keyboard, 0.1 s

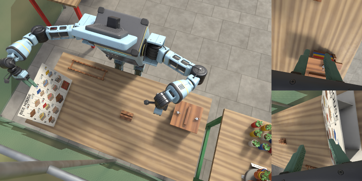R -762 1218 481, 37 85 -38, -87 46 19, 56. L 108 1216 299, -2 100 -1, 34 1 94, 34. Base. Camera 1540, -3 94 33, 100 3 0

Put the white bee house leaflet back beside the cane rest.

R> a11 f5 w1 k1 e1 l1
